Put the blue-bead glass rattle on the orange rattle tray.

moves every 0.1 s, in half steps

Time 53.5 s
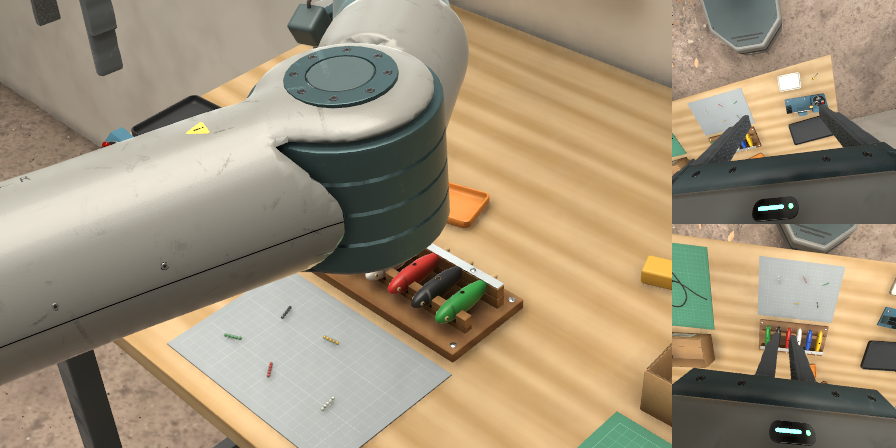C538 R501653457499600499434500575018e495583371 L427628494500600500441500581128e351573528

R510590603503494497500
R508596586
R507594564503496497500
R505584540
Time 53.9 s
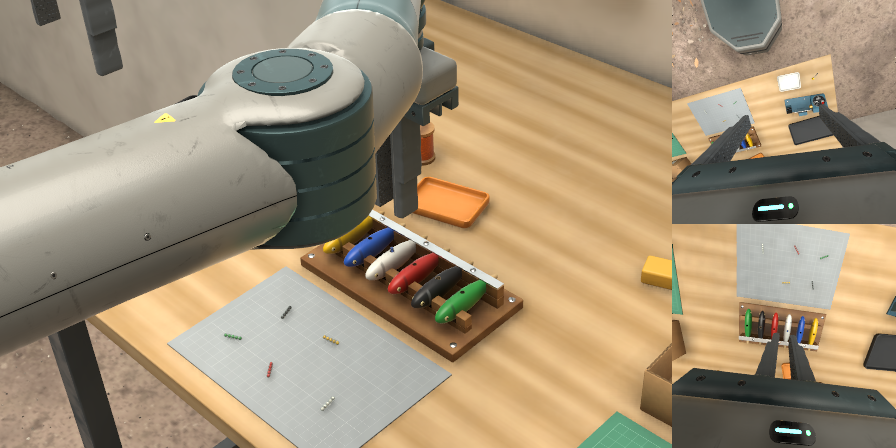C538 R502668472499600499433500574018e485592387 L427628494500600500441500581128e351573528

R503568520
R501546509
R499526502
hold
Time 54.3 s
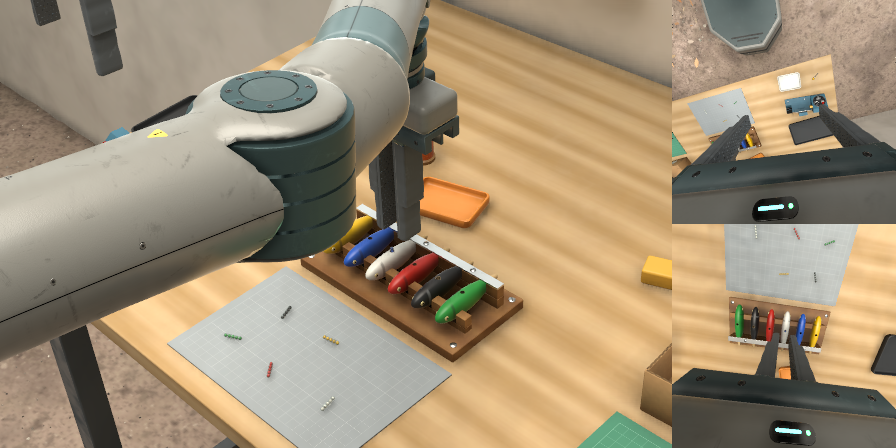C538 R503676474500600500432500574018e482597391 L427628494500600500441500581128e351573528

hold
hold
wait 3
R500496494
R498494493
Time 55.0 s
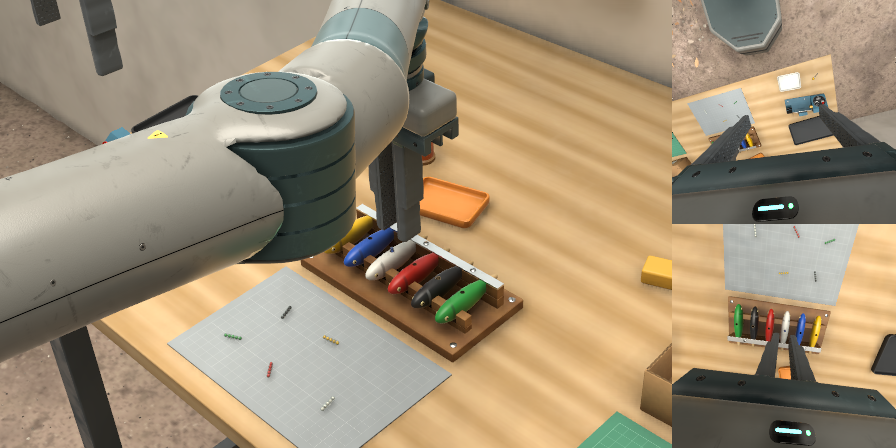C538 R503677474500600500432500574018e482598391 L427628494500600500441500581128e351573528

hold
hold
hold
R496510494
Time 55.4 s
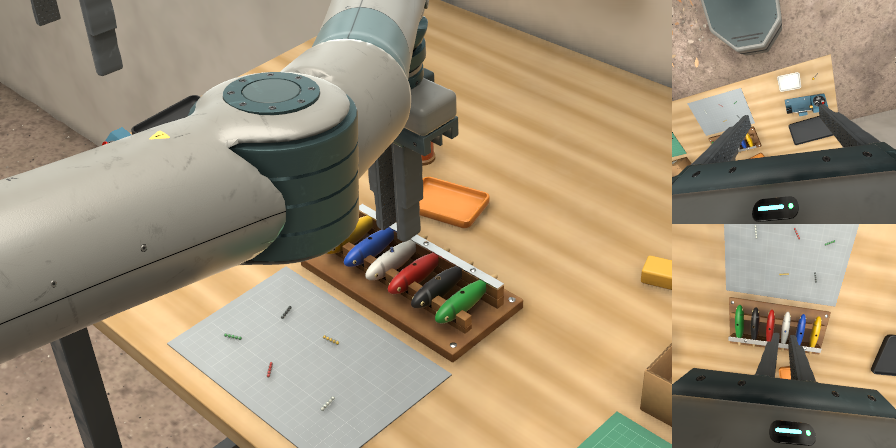C538 R503676473500600500432500574018e482597391 L427628494500600500441500581128e351573528

R493520491
R491528490
R493526491
R494520494
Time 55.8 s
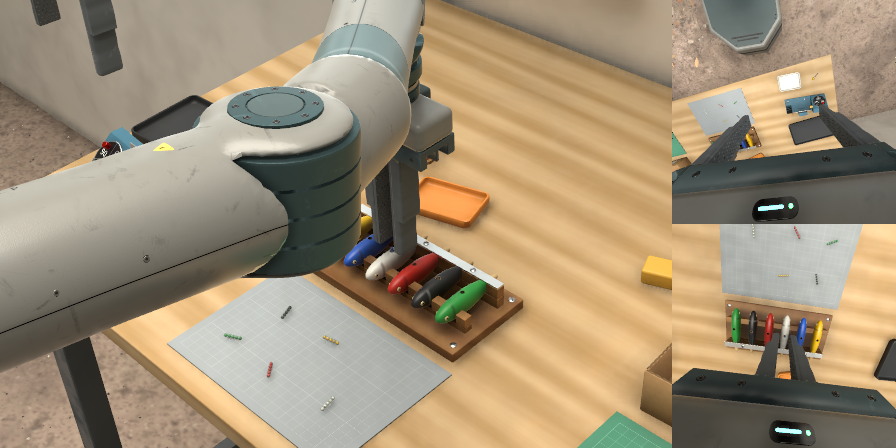C538 R502680473500600500432500574018e483599390 L427628494500600500441500581128e351573528

R498512495
hold
hold
hold
R499498497500500500496
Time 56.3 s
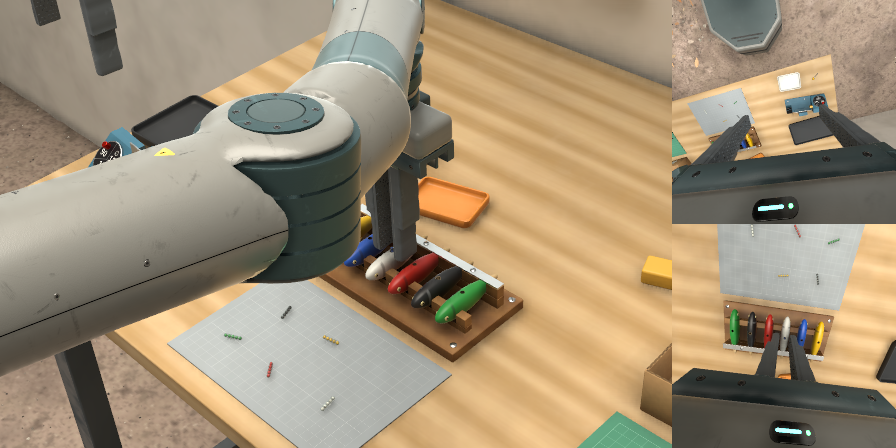C538 R501682472500600500432500574018e482600390 L427628494500600500441500581128e351573528

hold
R499498497500500500496
hold
R499498496500500500497
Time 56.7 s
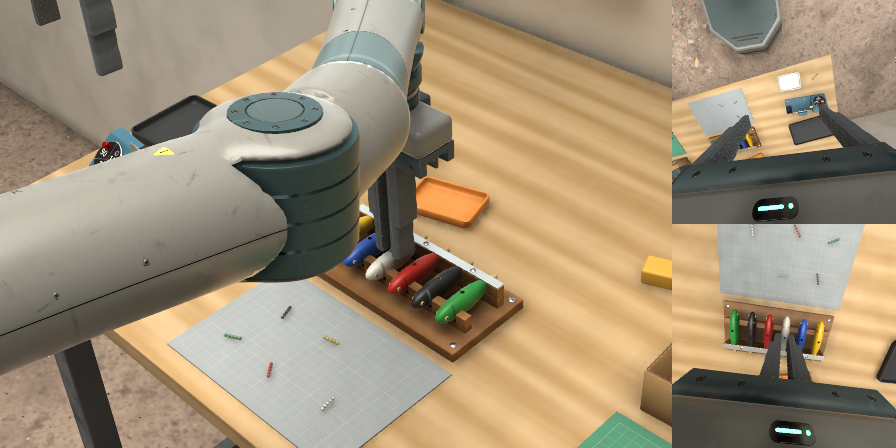C538 R502682472500600500432500574011e482601390 L427628494500600500441500581128e351573528

hold
R499498496500500500497
hold
R499498496
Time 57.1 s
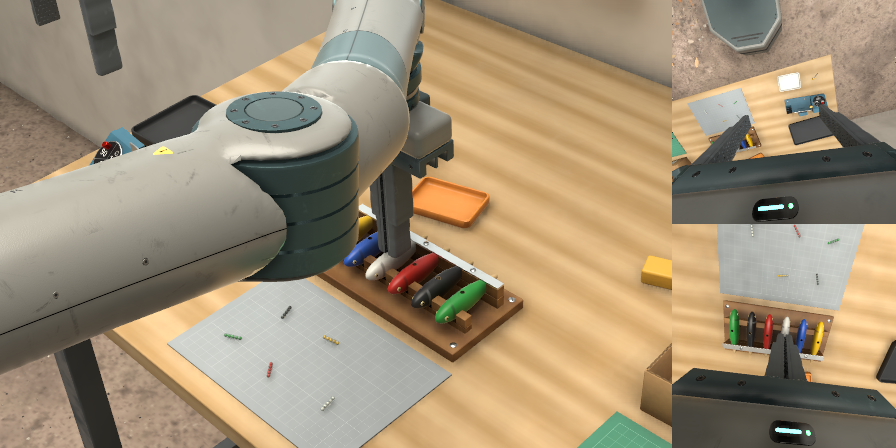C538 R501682473500600500432500574002e482601390 L427628494500600500441500581128e351573528

hold
hold
R499498496500500500505
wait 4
R499492496
R499488496
R499480496
